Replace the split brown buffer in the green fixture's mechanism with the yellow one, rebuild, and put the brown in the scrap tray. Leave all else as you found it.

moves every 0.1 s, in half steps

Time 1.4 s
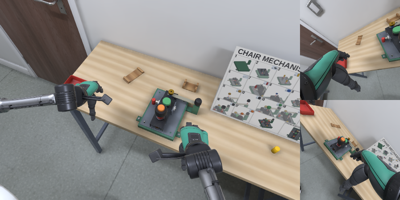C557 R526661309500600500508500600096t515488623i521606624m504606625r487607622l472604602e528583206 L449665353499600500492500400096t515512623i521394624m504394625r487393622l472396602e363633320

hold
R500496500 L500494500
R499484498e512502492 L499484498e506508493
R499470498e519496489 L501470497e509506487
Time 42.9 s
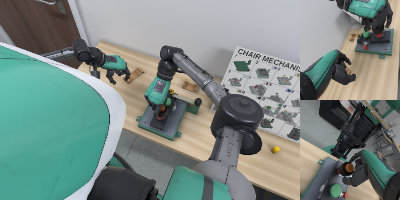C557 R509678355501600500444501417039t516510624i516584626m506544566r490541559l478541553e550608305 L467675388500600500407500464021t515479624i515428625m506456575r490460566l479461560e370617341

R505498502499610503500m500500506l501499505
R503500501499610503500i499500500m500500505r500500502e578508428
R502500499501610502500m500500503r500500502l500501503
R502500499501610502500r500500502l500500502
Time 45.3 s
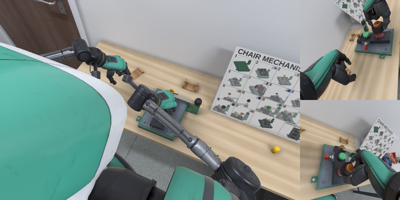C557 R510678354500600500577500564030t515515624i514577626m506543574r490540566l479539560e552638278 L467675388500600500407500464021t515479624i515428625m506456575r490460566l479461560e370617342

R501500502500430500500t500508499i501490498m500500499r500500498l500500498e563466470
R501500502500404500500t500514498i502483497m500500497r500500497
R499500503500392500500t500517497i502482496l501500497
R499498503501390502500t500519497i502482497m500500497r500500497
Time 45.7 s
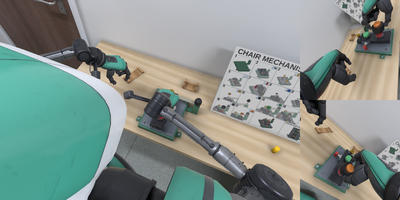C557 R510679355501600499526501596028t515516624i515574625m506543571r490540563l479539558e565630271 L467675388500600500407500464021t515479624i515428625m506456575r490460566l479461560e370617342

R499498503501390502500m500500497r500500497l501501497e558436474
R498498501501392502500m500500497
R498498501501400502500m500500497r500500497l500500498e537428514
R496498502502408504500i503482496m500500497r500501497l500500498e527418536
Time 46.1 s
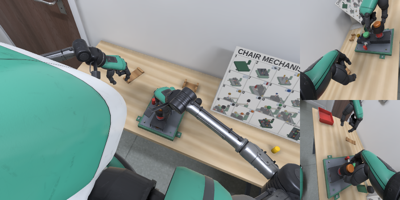C557 R510679355502600499452502588027t514517624i514574626m506544568r490540560l479540555e575617270 L467675388500600500407500464021t515479624i515428625m506456575r490460566l479461560e370617341

R499498503502414504500e514424546
R502498504501418502500t502518497m500500497r500501498l500501498
R501498502500418500500
R499498503501412502500
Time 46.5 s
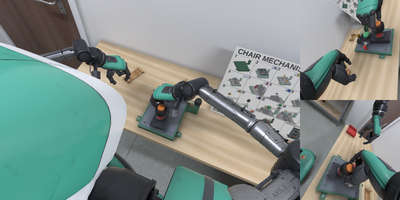C557 R510679355502600500411502546027t516516625i516574626m506544564r490541558l478541552e575608279 L467675388500600500407500464021t515479624i515428625m506456575r490460566l479461560e370617342

R498498501501402502500m500501499r500501499l500501499
R498498501501392502500e447508572
R498498501500388500500
R498498501500388500500t499518497m500501499r500501499
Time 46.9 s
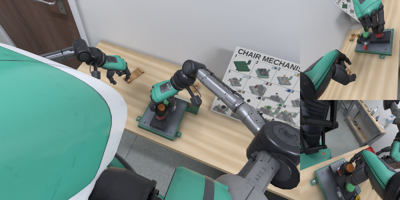C557 R510679355501600501404501473028t516517624i516575626m506544563r490542557l478542551e565610292 L467675388500600500407500464021t515479624i515428625m506456575r490460566l479461560e370617342

R497498499498390501500e420490577
R497498499499388498500
R497498497499388498500
R497496497499398498500
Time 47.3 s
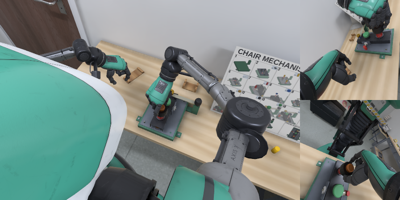C557 R509678355500600501451501413028t516517624i516575626m506545562r490542556l478542551e549608305 L467675388500600500407500464021t515479624i515428625m506456575r490460566l479461560e370617342

R497496497499416498500e451482533
R497496499499442498500
R497496499497472499500
hold
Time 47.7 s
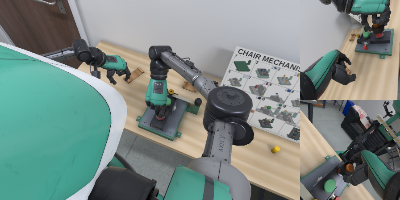C557 R509678355500600500492500400028t516517625i516575626m506545562r490542556l478542551e542606310 L467675388500600500407500464021t515479624i515428625m506456575r490460566l479461560e370617342

R497498499500498500500
hold
hold
R497496499500498500500t500510498i501490498
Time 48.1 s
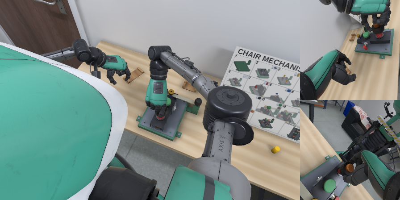C557 R509678355500600500493500400028t516517625i516574626m506545562r490542556l478542551e542606310 L467675388500600500407500464021t515479624i515428625m506456575r490460566l479461560e370617342

R497498499500496500500t500501500i500499500
R497498499500500500500t500499500i500501500
R498498501498508501500t500499500i500501500
R500498500498528501500t499498500i500502500
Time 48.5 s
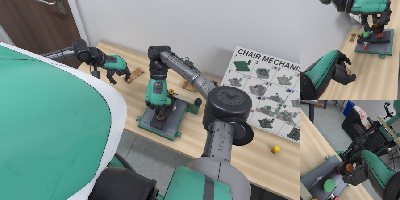C557 R509678355500600500492500400031t517515625i516577626m506545562r490542556l478542551e542606310 L467675388500600500407500464021t515479624i515428625m506456575r490460566l479461560e370617342

R500500500500548500500t499498500i500502500
R503500501500576500500t499493500i500508500m500499504r500498502l500499501
R503500503500598500500t499494500i499507500m500499506r500498506l500500503e560512462
R505500502500608500500t499496500m500500506l500499503
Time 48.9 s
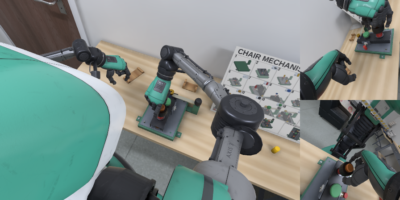C557 R509678355501600500444501417040t515509625i516584626m506544566r490541558l478541553e550608305 L467675388500600500407500464021t515479624i515428625m506456575r490460566l479461560e370617341

R503500501501610502500m500500506l501497504
R503500501501610502500m500500505r500500502l501498504e579508428
R503498501501610502500m500499504r500500502l501499503
R503498501501610502500t500501500m500499503r500500502
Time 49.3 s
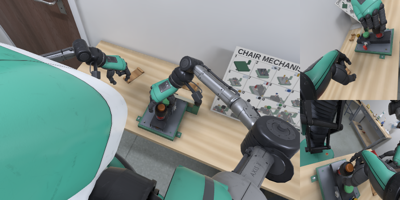C557 R510678355502600500402502481042t515508625i515585626m506544573r490540563l479539557e566610291 L467675388500600500407500464021t515479624i515428625m506456575r490460566l479461560e370618342

R502498499502610504500r500500502l500500502e559488426
R501500497501600502500r500500502
R501498497501590502500r500500502
R499500498501584502500e520504456
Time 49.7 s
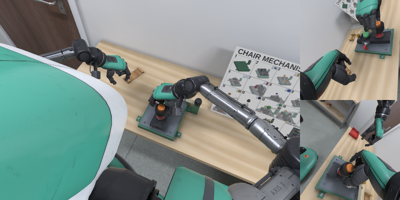C557 R510679355501600499414501551040t515509625i515585626m506543574r490540565l479539559e576607278 L467675388500600500407500464021t515479624i515428625m506456575r490460566l479461560e370617342

R497500499503584501500e507540451
R497500497501584502500e491572449
R501500497500592500500e477584458
R504500498501604497500
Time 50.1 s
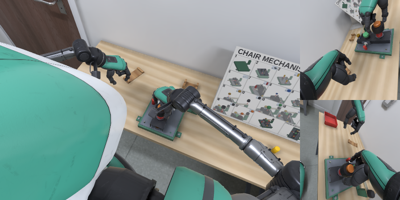C557 R510679355499600499460501592040t515509625i515585626m506543574r490540566l479539559e574619269 L467675388500600500407500464021t515479624i515428625m506456575r490460566l479461560e370617342

R503498501501610497500
R503498501502612499500
R501500497499612498500
R500500496499610498500e421554548
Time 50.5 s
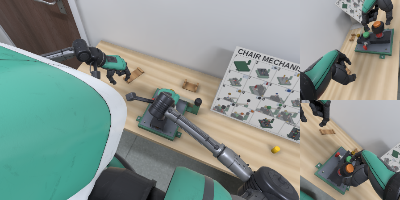C557 R510678355499600500537500593040t515509625i515585626m506543574r490540566l479539559e563632272 L467675388500600500407500464021t515479624i515428625m506456575r490460566l479461560e370617342

R498500496499592498500t500504500i500497500
R499500498498570496500
R500500496497544497500i500496500
R500500496499522498500t500503500i500496500
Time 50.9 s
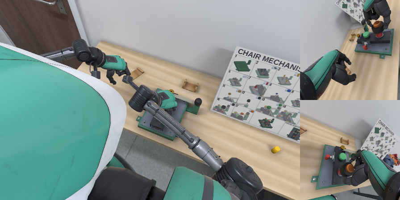C557 R510678354499600500579500561035t515512625i515582626m506543574r490540566l479539559e551639278 L467675388500600500407500464021t515479624i515428625m506456575r490460566l479461560e370617342

R502500499499506498500t500503500i500496500
R500500500499496498500t500503500i500495500
R498500501499478498500t500504500i500495500
R498500501500458500500t500504500i500494500e539480485
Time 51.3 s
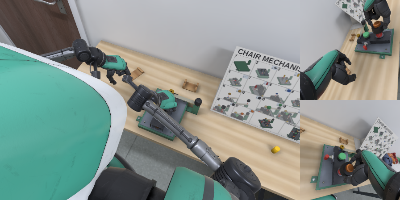C557 R510678354500600500577499564030t515515625i515577626m506543574r490540566l479539559e552639278 L467675388500600500407500464021t515479624i515428625m506456575r490460566l479461560e370617342

R501500502500430500500t500501500i500497500
R501500502500406500500t500507499i501491498m500500498r500500499l500500499
R499498503500392500500t501515498i502485497m500500497r500500497l501500497
R499498503500390500500t500518496i502483496m500500497e569440463
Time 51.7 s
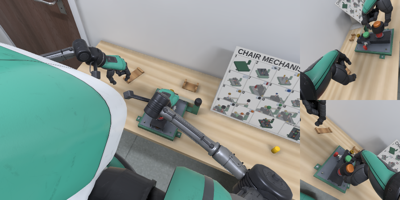C557 R510679355501600499526500597028t515516625i515575625m506543573r490540565l479539558e565631271 L467675388500600500407500464021t515479624i515428625m506456575r490460566l479461560e370617342

R498498501501390502500m500500497r500500497l501501497
R498498501501392502500t500519496i502482496m500500497r500500497l501501497
R496498502501400502500t501518497m500500497e535430515
R496496502502408504500m500500497r500500497l500500498e528414538
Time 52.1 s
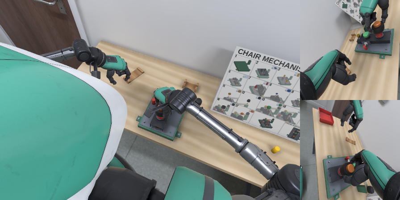C557 R510679355502600499452501588027t514517624i514574625m506543569r491540561l480540554e575617270 L467675388500600500407500464021t515479624i515428625m506456575r490460566l479461560e370617342

R499496503501414502500e514422546
R502496504501418502500m500500497r500501497l500500498
R502496504500420500500
R499496503501414502500m500500497l500501498
